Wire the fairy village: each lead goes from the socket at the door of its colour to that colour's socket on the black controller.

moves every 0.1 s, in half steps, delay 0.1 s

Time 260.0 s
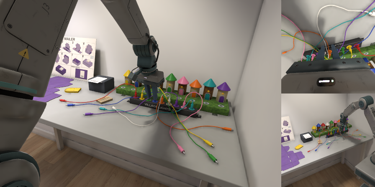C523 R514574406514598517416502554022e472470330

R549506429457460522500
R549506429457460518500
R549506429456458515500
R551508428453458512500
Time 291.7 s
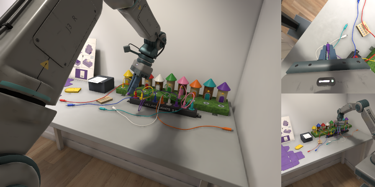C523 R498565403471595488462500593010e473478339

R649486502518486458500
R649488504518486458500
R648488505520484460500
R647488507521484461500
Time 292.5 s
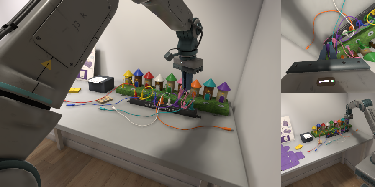C523 R554560406522597513445501583010e484479335

R645494530527484463500
R642498537529484464500
R635508550528486466500
R626524557526488471500
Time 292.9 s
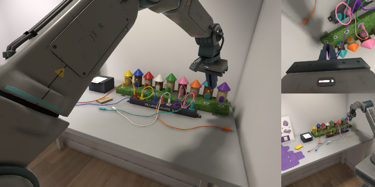C523 R582559412541585532436502577010e495486336

R598560557519490479500
R564590550514494486500
R529596535
R510580519
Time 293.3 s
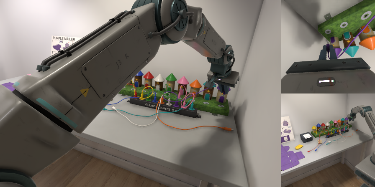C523 R597574422548577542433502574010e506502340

R502548505
R499522502
hold
hold
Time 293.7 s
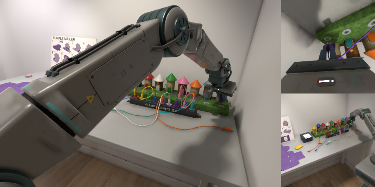C523 R597580423548577542433501574010e507506341

hold
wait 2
R499508497
R497516497
R497520497498500499500
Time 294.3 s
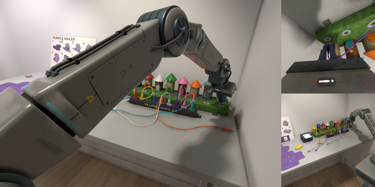C523 R597581422548577542433501574010e508506341

R498520499
R500520500
R500524500
R498532499
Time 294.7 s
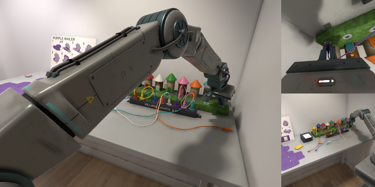C523 R597584422549576542433502574010e508507342

R498536499
hold
hold
R498512499
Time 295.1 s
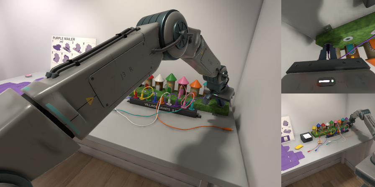C523 R597585422550575543433502574010e508508342

R498500499
R500496500
hold
hold
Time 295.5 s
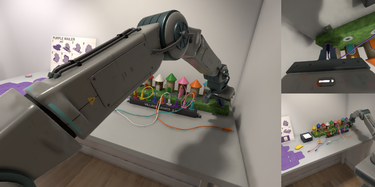C523 R597585422548577542433502574010e508508342

R500496500501500498512
hold
hold
hold
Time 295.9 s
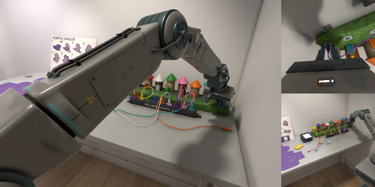C523 R597585422549577542433502574022e507507342

R496496499
R483480487
R465458474499500502500
R436434465
R409422465
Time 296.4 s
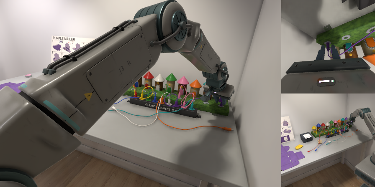C523 R592580419548577542433502574022e502496339

R387428471497502503500
R373440479493504506500
R363458488486506514500
R358468495480510524500
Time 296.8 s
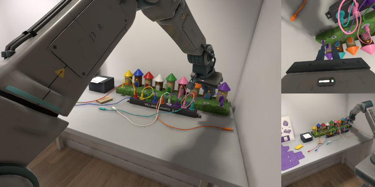C523 R566565413546580538434502575022e483478335

R354478500474514533500
R351486503471518536500e431492518
R348492506470518538500e443502521
R346494509472518540500e457510522
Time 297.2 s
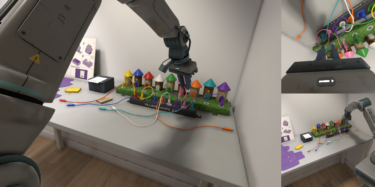C523 R541561414532592521441501581022e469475338

R348496510473516543500
R348500512473516543500
R344502515475516544500
R343504517476518545500
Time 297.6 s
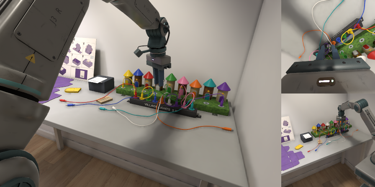C523 R511561416506600502451501587022e464478342

R345508518478518545500
R345510520478516545500
R345514520480516546500
R346516520482518547500
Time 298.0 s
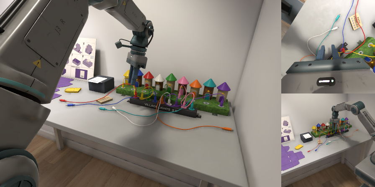C523 R480562420476596489461501592022e462484347

R348520521484518547500
R350526522486516548500
R352534522486516546500
R358542523489518545500
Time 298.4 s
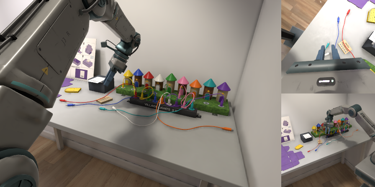C523 R450567424446583484472500596022e461491353

R368558520491514539500
R382572517493510529500e479554533
R412580511495506518500e475552531
R442574506499504508500
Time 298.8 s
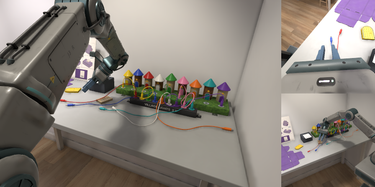C523 R423581428426566485481500598022e457501359

R474548501
R491522501
hold
hold
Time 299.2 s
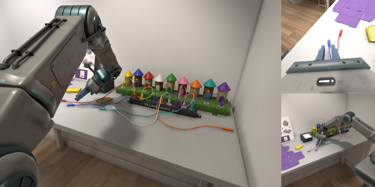C523 R420588428425565486481500598022e456504361

hold
hold
R485508499
R471518497
R459530495
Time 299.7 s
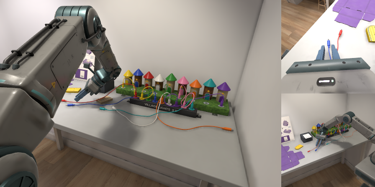C523 R417589428425565486482500598022e455504361

R462534494
R472532494
R486524497
R496514500
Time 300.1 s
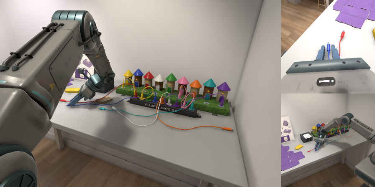C523 R412595427425565486482500598022e453507362

R500504500500500500478
hold
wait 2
R499496502
R504470501
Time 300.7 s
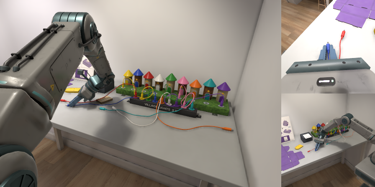C523 R411596427425565486481500598010e453507362

R507438503501500498500
R528406506504494484500
R548394510506488468500
R570400518512482453500
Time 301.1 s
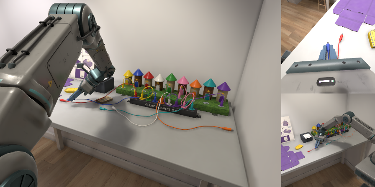C523 R417580428433573485478500598010e451498358

R586420522515480446500
R602440531519478441500
R612454537519478441500
R618464543523478440500
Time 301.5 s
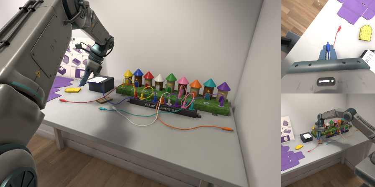C523 R433567433463592487466500594010e447493355

R621474547525478441500
R621480553529478442500
R621484559530478443500
R617490569532478444500
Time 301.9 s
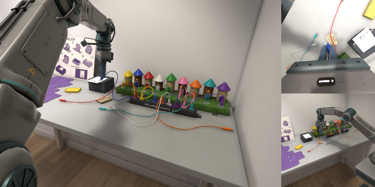C523 R457561443502600501452500588010e444493355

R612492575533478446500
R605502583535478447500
R595518588536478450500e475534516
R571556583534480457500
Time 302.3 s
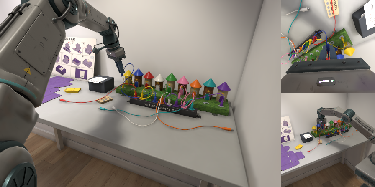C523 R478559458536590525440501580010e441497357

R553588570528484466500
R530600546518490481500
R514586520507496492500
R502552505
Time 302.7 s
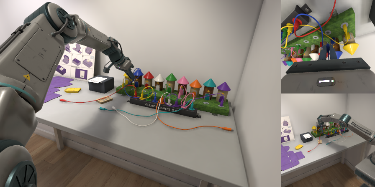C523 R487574470549576543433501574010e438509362

R500524500
hold
hold
hold
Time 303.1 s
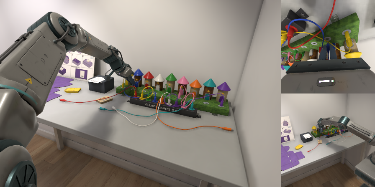C523 R488579470549576543433502574010e438510363

hold
R500508500
R498516499
R498522499
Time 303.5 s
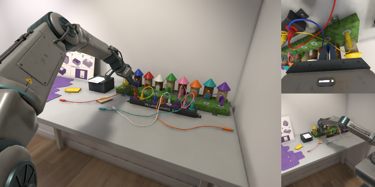C523 R487580470549576543433502574010e438511363

R498520499
R501520498
R501524498
R501532498
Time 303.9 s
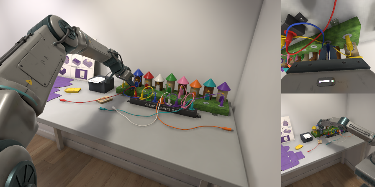C523 R487583470549576544433501574010e437512363

R499538497
hold
hold
R502512501
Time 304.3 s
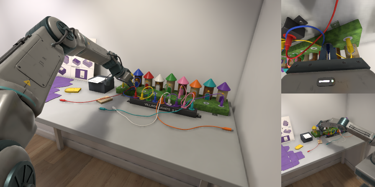C523 R487585470550574544432501574010e436513363

R502498501
R502496501
hold
hold
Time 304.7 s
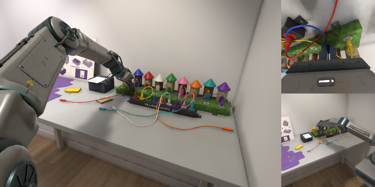C523 R487585470549576543433502574010e437513363

R502496501502500501512
hold
hold
hold
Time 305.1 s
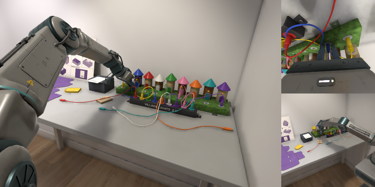C523 R487584470548576543433501574022e438512363

R493490491
R483472478498500499500
R464450460497504503500
R446440441489510511500
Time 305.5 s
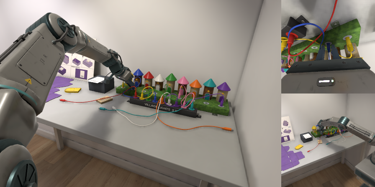C523 R485581467548576543433501574022e434506360

R433450434481518523500
R427472438474524535500
R427494450471530542500
R424502458470532544500
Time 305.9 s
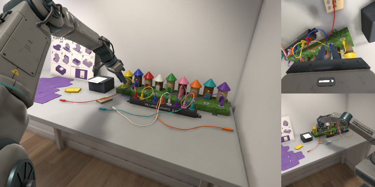C523 R470573454536590523445500584022e434498356

R418504462473532548500
R417508464475532548500
R417508466479532550500
R415508470482532551500
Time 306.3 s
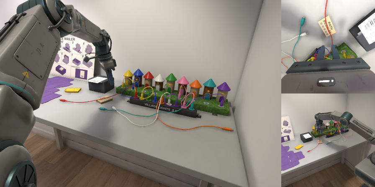C523 R456574448512599504462501593022e440501359

R414508473484532554500
R415508476485532554500
R415510480490532554500
R415508480494534554500
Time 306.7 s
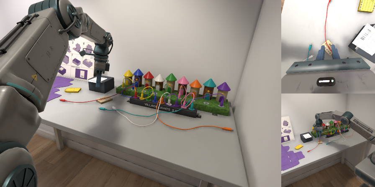C523 R439576442476597496484500599022e445500359

R417510483496534554500
R418512485501532554500
R417518487503532553500
R412524490506532552500
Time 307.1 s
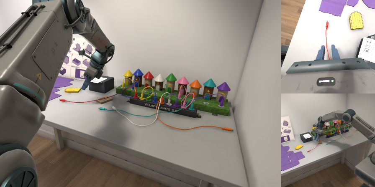C523 R422578439443582504506499600022e449494356

R419536493505526543500
R433546496503516525500
R454542497503506510500
R475524499
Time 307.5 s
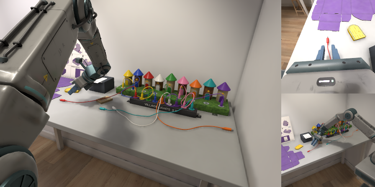C523 R407586438426566517522500598022e452496357

hold
R500500500
Re493502502
hold
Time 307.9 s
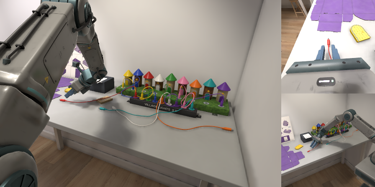C523 R405588438426565517522499598022e451497357

hold
R487508506500502500500
R470518510
R455528511499502502500
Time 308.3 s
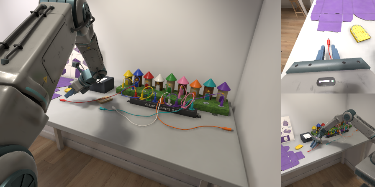C523 R402589439426565517522499598022e449498358

R458532509
R472530506
R486524503
R497514501
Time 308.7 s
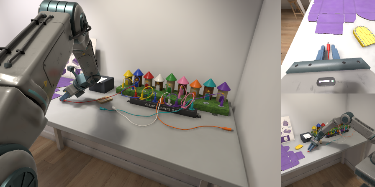C523 R396595440426565518523500597022e447503360

R500506500500500500478
R500502500
hold
hold
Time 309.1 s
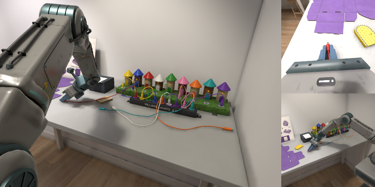C523 R396596440426565518523499597010e447503361

R501496498
R504472500
R513440501499498497500
R535410498498490484500
R558398494496482471500
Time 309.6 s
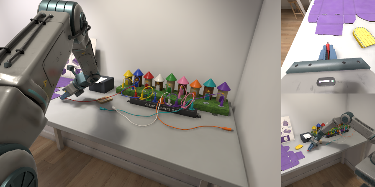C523 R399586440428567515520499598010e446498357

R579410494495474457500
R595430494494468448500
R607450496496466443500
R614458499499466442500
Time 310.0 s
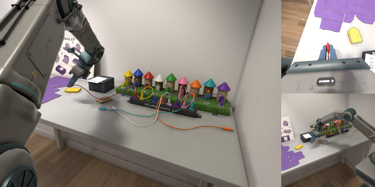C523 R414572439448585503503499600010e443492354

R618466500503464443500
R621474504507464443500
R624480507511464444500
R624480511515466444500e478488490
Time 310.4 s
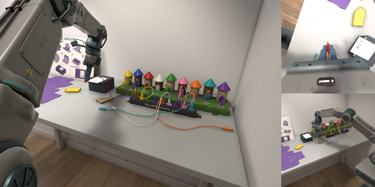C523 R437565439484599497479500598010e441492354

R625482516517466444500
R624484518521466446500
R624486522523464447500
R623486526526464448500
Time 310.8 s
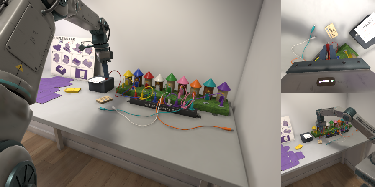C523 R462561442520597510457500590010e437488350

R621488536530464449500
R620488544533466453500
R621500557527474463500
R617518569519482477500
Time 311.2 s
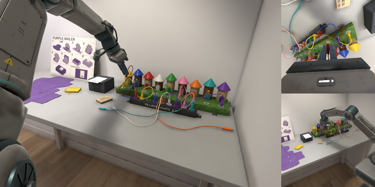C523 R489558451546580538436501577010e437486348

R596558569509490488500
R566592557504496495500
R531600537
R512586520
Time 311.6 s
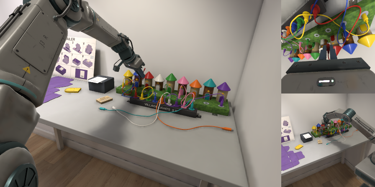C523 R503570462549576542433502574010e446500359

R503552503
R500524500
hold
hold
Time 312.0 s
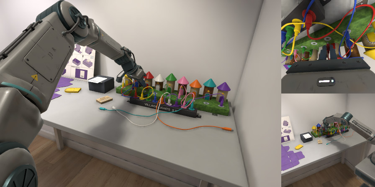C523 R503579463549576543433501574010e446504361

hold
R501508498
R499516497
R499520497
R500520500
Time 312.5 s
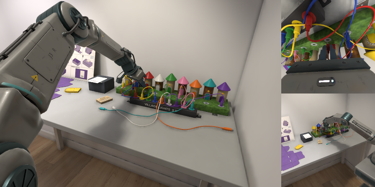C523 R503581463549576543433501574010e445505361

R500520500
R500524500
R499532497
R499536497
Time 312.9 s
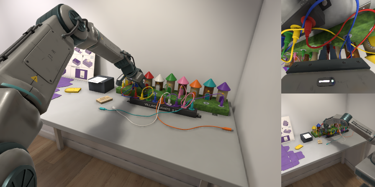C523 R503583463549575544433501574010e445506362

R499536497
R499532497
R501512498
R501498498
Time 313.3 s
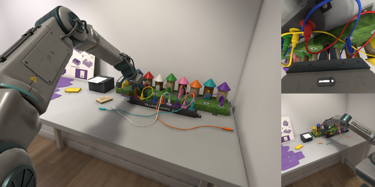C523 R503585463550575544433501574010e444507362

R501496498
hold
hold
R500496500500500500512
